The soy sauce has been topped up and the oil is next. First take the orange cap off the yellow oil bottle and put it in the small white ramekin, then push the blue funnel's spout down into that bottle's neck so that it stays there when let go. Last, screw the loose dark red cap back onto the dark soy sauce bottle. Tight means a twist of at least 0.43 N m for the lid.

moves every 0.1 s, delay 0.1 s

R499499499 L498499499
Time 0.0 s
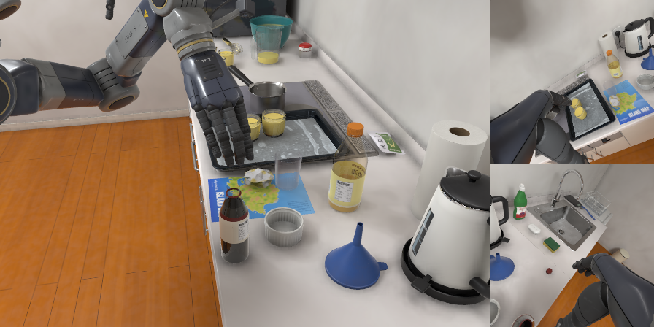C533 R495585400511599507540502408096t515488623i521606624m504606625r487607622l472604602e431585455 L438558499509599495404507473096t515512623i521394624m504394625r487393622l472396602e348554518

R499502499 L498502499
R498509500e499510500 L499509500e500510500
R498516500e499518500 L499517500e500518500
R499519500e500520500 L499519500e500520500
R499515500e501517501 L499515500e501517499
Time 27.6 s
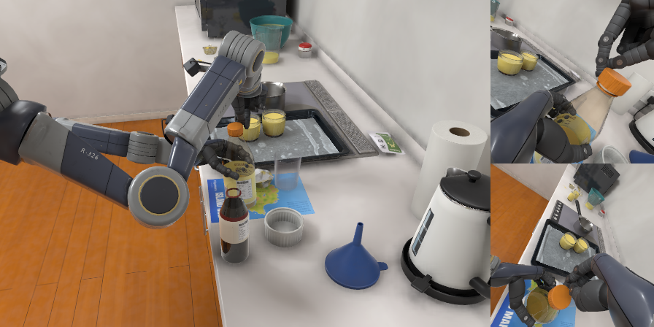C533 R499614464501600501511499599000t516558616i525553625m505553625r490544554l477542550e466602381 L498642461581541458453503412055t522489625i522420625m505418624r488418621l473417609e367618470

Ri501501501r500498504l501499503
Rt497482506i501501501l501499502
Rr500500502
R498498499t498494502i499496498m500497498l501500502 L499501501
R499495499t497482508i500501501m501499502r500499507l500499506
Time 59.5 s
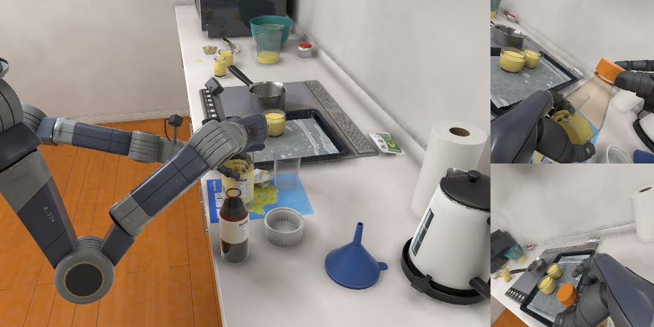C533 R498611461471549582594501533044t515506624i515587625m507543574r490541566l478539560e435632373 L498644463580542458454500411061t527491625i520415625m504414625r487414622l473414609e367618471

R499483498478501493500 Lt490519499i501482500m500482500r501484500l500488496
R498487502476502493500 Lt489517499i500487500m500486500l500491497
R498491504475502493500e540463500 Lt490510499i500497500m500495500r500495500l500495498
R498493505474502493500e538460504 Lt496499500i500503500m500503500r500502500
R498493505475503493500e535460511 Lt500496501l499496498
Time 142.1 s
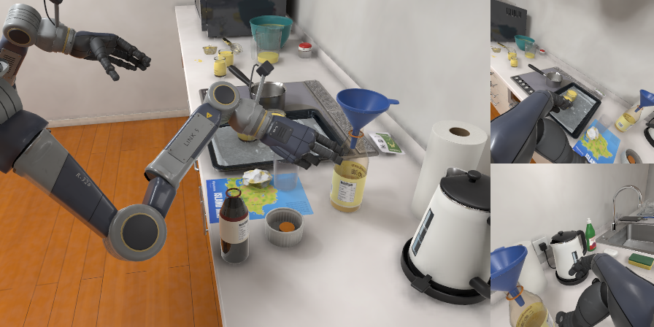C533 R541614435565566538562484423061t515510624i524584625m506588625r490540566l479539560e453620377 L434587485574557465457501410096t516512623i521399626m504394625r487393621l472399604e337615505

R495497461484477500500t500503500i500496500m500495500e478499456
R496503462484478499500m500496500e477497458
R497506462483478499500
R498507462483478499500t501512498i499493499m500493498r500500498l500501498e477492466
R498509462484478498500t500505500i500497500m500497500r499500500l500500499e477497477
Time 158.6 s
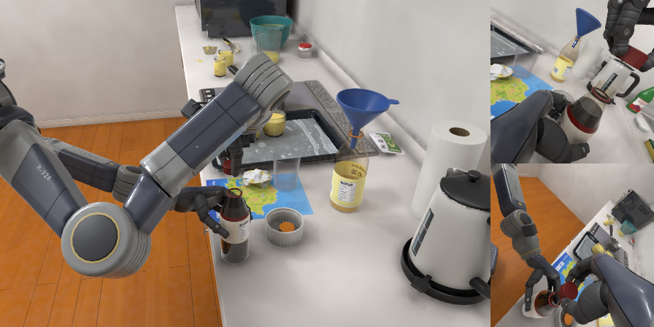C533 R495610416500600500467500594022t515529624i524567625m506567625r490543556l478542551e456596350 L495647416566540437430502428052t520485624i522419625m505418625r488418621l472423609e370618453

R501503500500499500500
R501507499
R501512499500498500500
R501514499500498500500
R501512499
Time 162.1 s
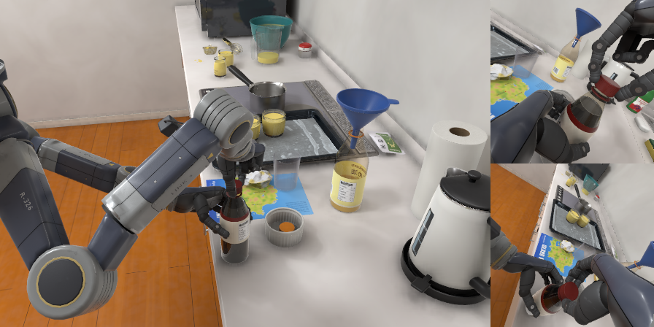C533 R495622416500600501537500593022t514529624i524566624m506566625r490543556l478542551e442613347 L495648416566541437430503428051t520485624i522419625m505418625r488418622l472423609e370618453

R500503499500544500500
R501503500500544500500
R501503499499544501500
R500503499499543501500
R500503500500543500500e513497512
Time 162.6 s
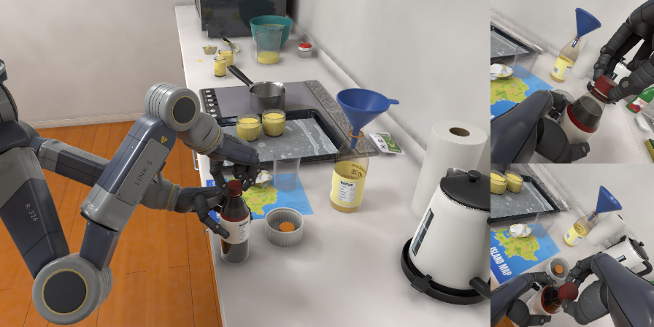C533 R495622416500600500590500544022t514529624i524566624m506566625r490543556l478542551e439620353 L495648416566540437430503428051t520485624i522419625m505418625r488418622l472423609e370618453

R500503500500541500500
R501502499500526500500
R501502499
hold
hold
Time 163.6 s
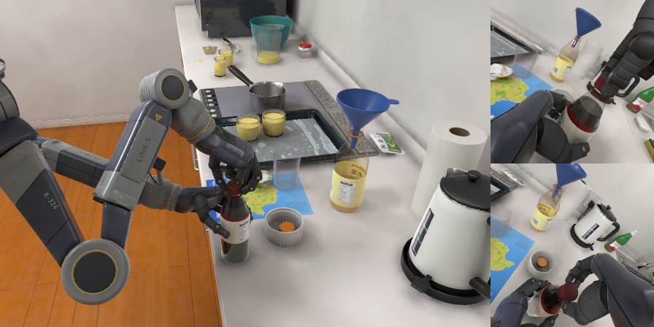C533 R495622416500600500600500500027t514526624i524568625m506568625r490543556l478542551e445619359 L495648416566540437430503428051t521485624i522419625m505418625r488418622l472423609e370618453

R500501499500495500500t500497500i500504500m500504500
R501500499500477500500t500493500i500506500m500506500r500499502l501498502e488500485
R500500499500460500500t501494500i500503500m500504500r500498506l500499502
R500500499501452500500t501497500i499501501r500499504l500498505
R500500499501450500500i499500501l500500504e491500489
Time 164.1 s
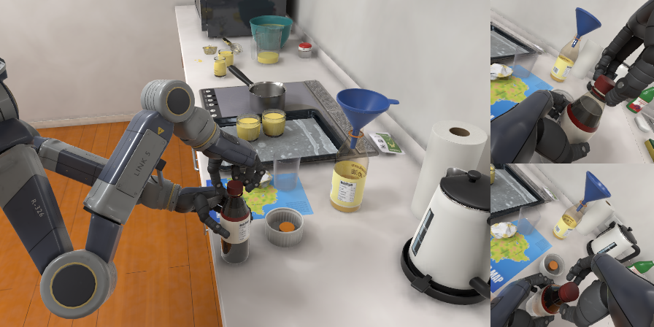C533 R495622416499600500591501541039t515520624i524573625m506574625r490541560l478541553e441619354 L495648416566540437430503428051t521485624i522419625m505418625r488418622l472423609e370618453

R501499499501450499500r500500502l500500502e500498497
R501500500501451500500l500500502
R500500500500451500500r500500502
R500500500500450499500t500504500i500495500m500496500r500499504l501499503
R500500500501450500500t500511500i500489500m500489500
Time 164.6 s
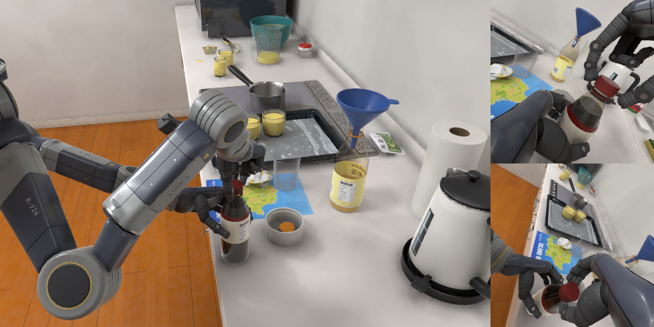C533 R495622416500600500509500600037t515521624i524573626m506573625r490541564l478540558e446613352 L495648416566540437430503428051t521485624i522419625m505418625r488418622l472423609e370618453

R500500500501454500500t501508499i500496499m500496499r500499502l501500501e527476509
R500500500501471500500t500501501i500497500m500498500
R500500500500489500500t500506499i499495499m500496499e507489499
R500500500500497499500t501519494i499487497m500489496r500501498l500500498
R500500499500498500500t502533487i498483494m500484493r500500497e502493496
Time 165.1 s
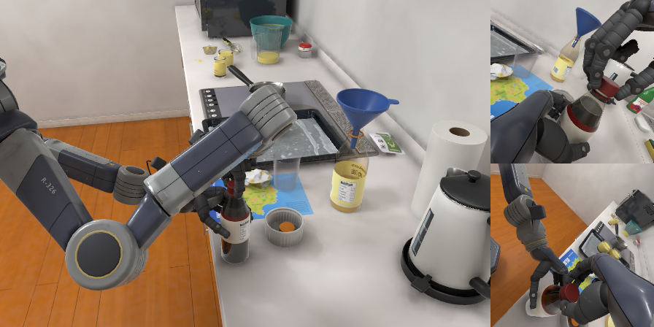C533 R495622416500600501463499593024t516526624i524565625m506567625r490540565l479539559e453605354 L495648416566540437430502428051t521485624i522419625m505418625r488418622l472423609e370618453

R500500499500498500500t501526491i498487496m500488495r500500497l501500497
R500500500500501500500t501523492i498489496m500489496r500500497
R500500500500517500500r500500497l501501498
R500500500500534500500r500500497l500500498
R500500499500542500500
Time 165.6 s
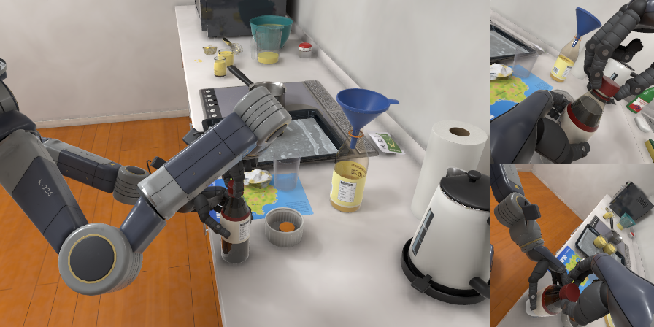C533 R495622416500600500487500599023t515527624i524564625m506566625r490540561l479540555e449608350 L495648416566540437430502428051t521485624i522419625m505418625r488418622l472423609e370618453

R500500499500544500500i498489497r500501497l500500498
R500500500500543500500t502524491i498488496m499487495l500501498
R500500500500543500500t503527490i498486496m499486495r500501498l500501498e483512496
R500500500500543500500t503530488i497484494m499484493r500501498l500501498
R500500499500543500500t503531487i497483494m500483493
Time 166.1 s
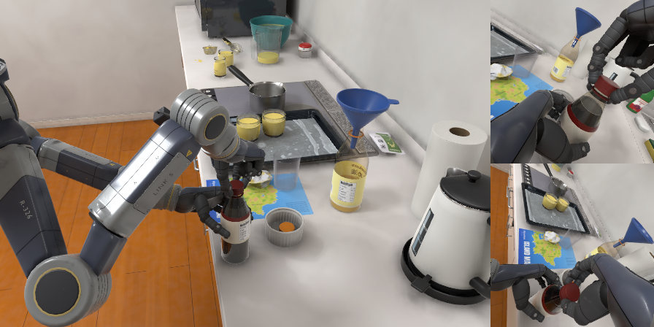C533 R495622416500600500565500576022t515528624i525564625m505567625r490541557l478541552e439616348 L495648415566540437430503429051t521485624i522419625m505418625r488418622l472423609e370618453

R500500499500543501500r499501499l500501499e503504507
R500500500500543501500r499501499
R500500499500544500500
R500500499500541500500e520497519
R500500499500525500500
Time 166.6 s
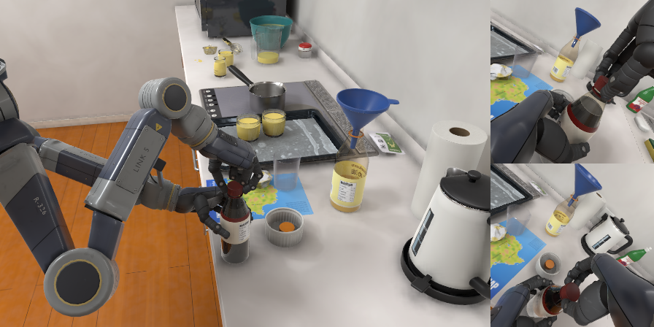C533 R495623416500600501600500506022t515528623i525564625m506567625r490542556l478542551e444618356 L495648415566540437430503429051t521485624i522419625m505418625r488418622l472423609e370618453

Rt503528490i496485495m499484494r500501500
Rt502521493i497489496m500488495
R500499499t503525491i497487495m500486494
Rt502520494i498489497m500489496
R500500499t500507498i499496499m499496499
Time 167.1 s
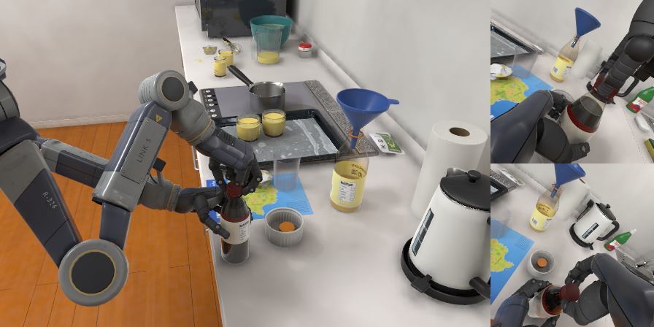C533 R495623416500600501600500498023t515527624i524565625m506567625r490543556l478542551e446617357 L495648415566540437430503429051t521485624i522419625m505418625r488418622l472423609e370618453

R500500498500499500500t499500500i500501500m499501500
R500500498500498500500t500498500i500502500m500502500
R500500498t500498500i500503500m500504500
R500500499500498500500t499497500i500504500m500504500
R500500500500495500500t499493500i500507500m500505500r500498503l501498504
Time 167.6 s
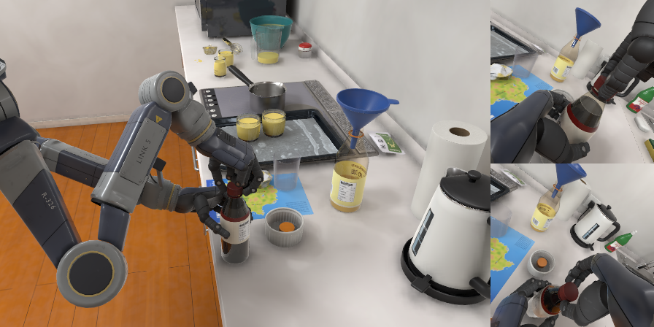C533 R496622416500600501600500501031t515524624i524569625m505571625r490543556l478542551e445617356 L495648415566540437430503429051t521485624i522419625m505418625r488418622l472423609e370618453

R500500500500480500500t499495500m501503500r500499503l500499503
R500500499500464500500t500497500i499503500r500498506l501498506
R500500499500457500500r500499504l500500503
R500500500500455500500l500500503e489502492
R501500500501455500500t500501500r500500502l500500502e496507505
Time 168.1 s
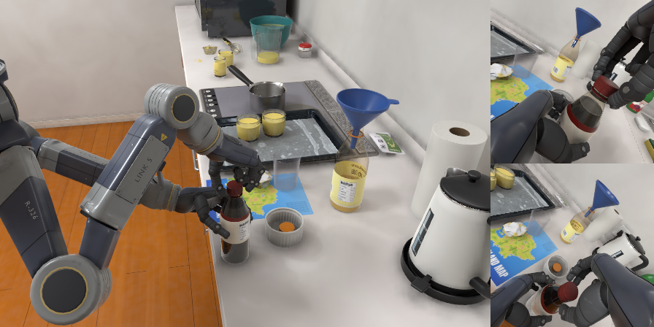C533 R496623416500600499580501560040t515519624i523574625m506574625r490541562l478540557e439618350 L495648415566540437430503428051t521485624i522419625m505418625r488418622l472423609e370618453

R500500500501455500500r500500502
R500500501501455500500r500500502
R500500500500456499500r500500502l501500501
R500500500500456499500
R500500500501459500500e523477502
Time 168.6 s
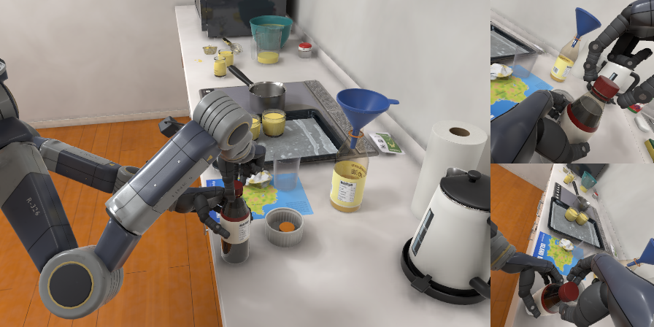C533 R496623416500600500515500599039t515520624i523574625m506574625r490541565l479540559e443615351 L495648415566540437430503428051t521485624i522419625m505418625r488418622l472423609e370618453

R500499500501475500500
R500500500500491500500
hold
R500500499
hold
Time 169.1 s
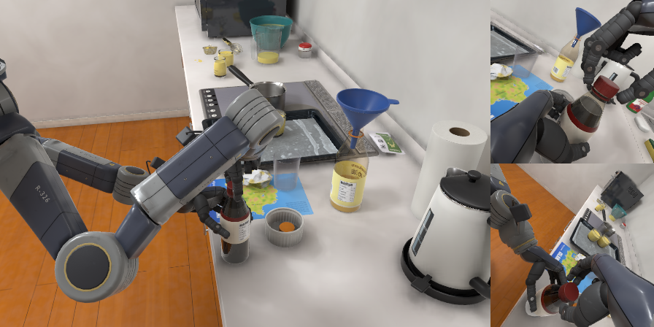C533 R496622416500600501484499599039t515520624i523574625m506574625r490541565l479540559e450609352 L495648415566540437430503429051t521485624i522419625m505418625r488418622l472423609e370618453

hold
hold
R500501499
hold
hold
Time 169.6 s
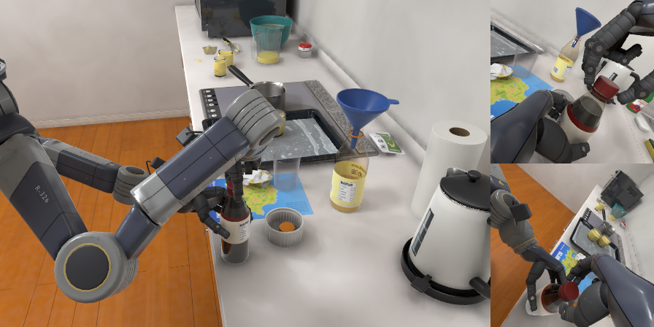C533 R496623416500600501484499599039t515520624i523574625m506574625r490541565l479540559e450609352 L495648415566540437430503429051t521485624i522419625m505418625r488418622l472423609e370618453

hold
Rt500501500i500499500m500499500
Rt501511499i500494499m500495499r500500499l500500499
R500500500t500503500i500497500m500497500r500500501l500499500
Rt501509498i500495499m500495498r500499500
Rt502522493i499488497m499488496r500500498l500500498
Rt500503500i500498500m500498500r501500500l501500500
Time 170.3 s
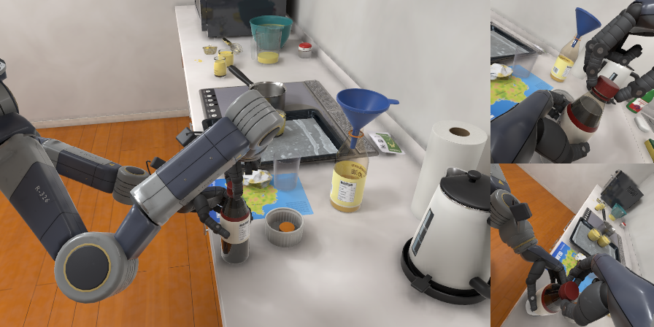C533 R496623416500600501484499599026t516527623i523569625m506569624r490540566l479539559e450609352 L495648415566540437430503429051t521485624i522419625m505418625r488418622l472423609e370618453

Rt501516496i499492498m500493498r500501499l500501499
Rt503530488i498484495m500486494r500500497l500501498
Rt504536484i498481494m499483493l501500497
Rt504536484i498480494m499481493r500500497l501501498
Rr500500497l501501498
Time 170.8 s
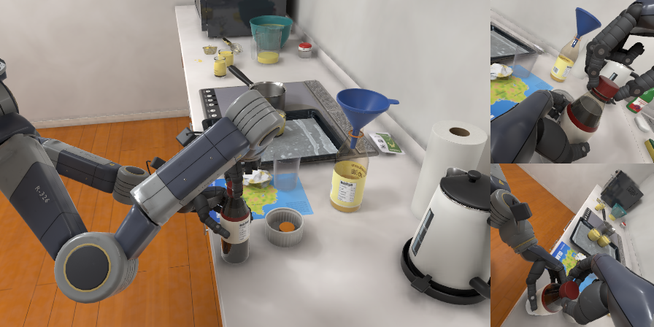C533 R496623416500600501484499599022t516530623i524568625m506567624r490540562l479540556e450609352 L495648416566540437430503428051t521485624i522419625m505418625r488418622l472423609e370618453

Rt504536483l500500498
Rr500500497l500500498
R500500500500509500500
R500501500499524500500r500501498l500501498
R499501500499535499500
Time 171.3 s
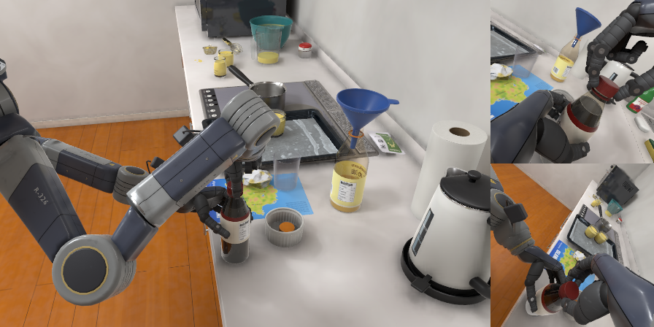C533 R496623416500600500501500600022t515530623i525567625m506566625r490541558l479541553e447611351 L495648416566540437430502429051t521485624i522419625m505418625r488418622l472423609e370618453

R499500500500538499500
R499500500500538500500i496481493m500482492r499501499l500501499e483513497
R500500500500538500500
R500500500500529500500
R500500500501514500500t510536483m499480491r500501499
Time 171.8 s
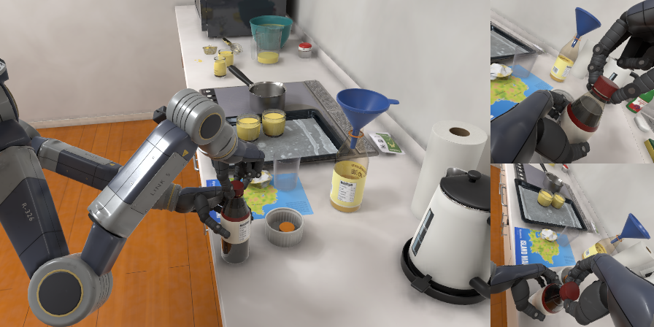C533 R495623416500600500560500580022t510530623i524566625m507568625r490542557l478542551e439618350 L495648415566540437430503429051t521484624i522419626m505418625r488418622l472423609e370618453

R500500499
Rt514536483i497483494r500501499
hold
R500500499499504500500t515536483
R500500500499512500500
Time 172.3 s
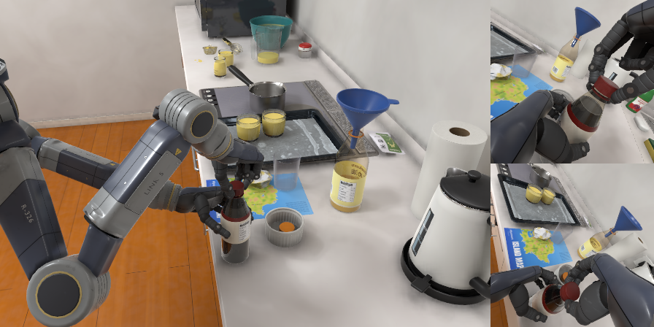C533 R495623416500600500567500574022t509530623i525565625m508568625r490543556l478542551e438619351 L495648415566540436430503429051t521484624i522419626m505418625r488418622l472423609e370618453

R500500500500517500500t515537482i496482494
R499500500500519500500e500502502
R500500499500515500500t517537482
R500500499500508500500
hold
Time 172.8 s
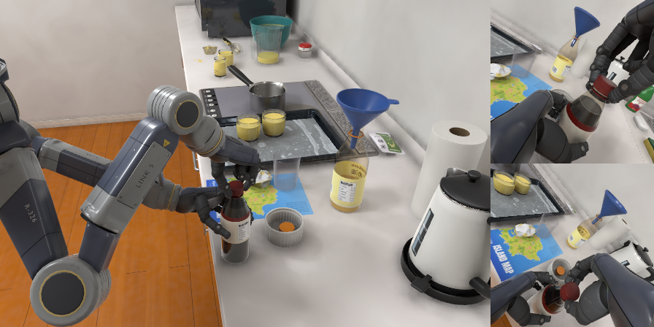C533 R495623416501600500583499555022t509530623i525565625m508568625r490543556l478542551e438620352 L496648415565540436429503429050t519483624i523419626m506417626r488417622l472423609e370618453

Rt519538481m497478490
hold
R500500499500506500500
R500500499500516500500t519538481i495481493m500481491
R500500499500517500500
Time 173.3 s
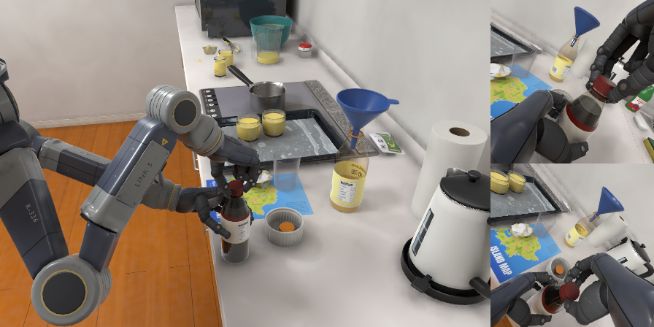C533 R495623416500600500586499550021t510530623i526566625m504566624r490543556l478542551e438620353 L496648415565540436429503429050t519483624i523419626m506417626r488417622l472423609e370618453

R500500500500509500500i495479492m501484493
hold
Rt518537480i495477491m501487494
hold
R500500500500500500500t510520493i497488496m500493497
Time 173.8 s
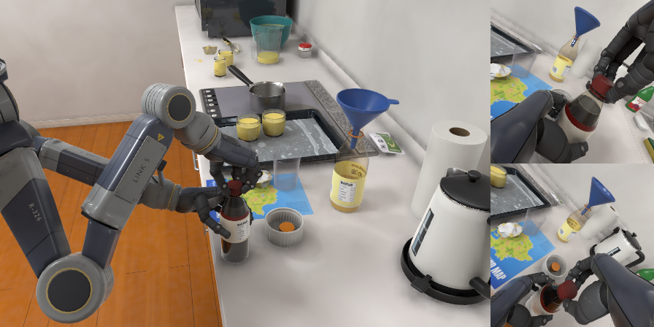C533 R495623416500600500592500540017t517532623i522569626m505559622r490543556l478542551e439621354 L495648416566540436429503429049t519482624i523419626m506418626r488417622l472423609e370618453

R499500502500497500500t496499501i502498500m500504502
R498500502500496500500t495496501i501499500m500508503
R498500502500495500500t496496500i502500500m500509502
R498500502500494500500t498496499i501502499m500507501
R499500501500494500500t500490500i501507500m500510501r500499502l500499501
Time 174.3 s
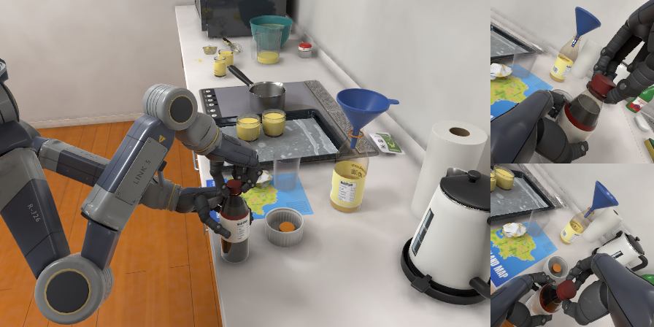C533 R495623416501600500588499547026t512527623i525571626m505566623r490543556l478542551e439621354 L495648415566540437430503429049t519483624i522419626m506418626r488417622l472423609e370618453

R499500500500494500500t502490501i500505500m501511502r500497503l501498505
R500500499500494500500t502494501i499501500m501507501r500498506l500499503 Lt501457484r500506499l500503500
R500500499500484500500t502499501i499498500m501501501r500499504l501498504e499495493
R499500499499467500500l501498503
R500500499499455501500t501501500r500500502 Ll500501500
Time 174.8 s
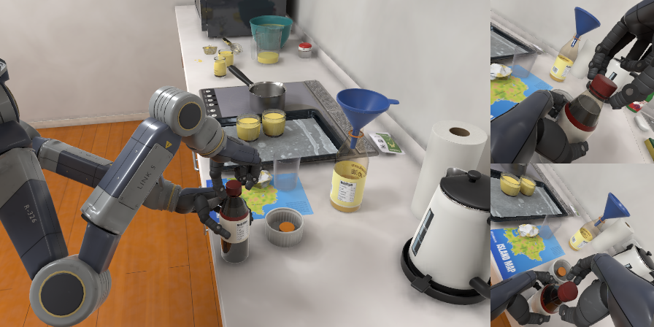C533 R495623416500600499569500572040t515519625i524574626m506574625r490540562l479539556e438619351 L495648415566541437430503429049t519483624i522419626m506418626r488417621l472424609e370618453

R500499499500451501500r500500502l500500502
R500499500501462500500r500500502
R500499500501482499500r500500502l500500501
Rr500500502l500500502
Rr500500502
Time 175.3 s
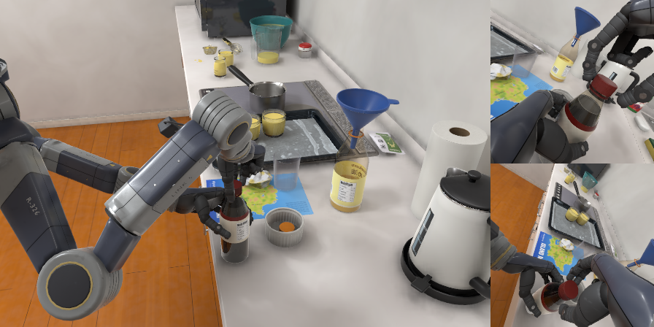C533 R495623416501600500523500597039t515520624i524574626m506574625r490540565l479539559e443614350 L495648415566541437430503429049t519483624i522419626m506418626r488417621l472424609e370618453

hold
hold
hold
R499500501
hold
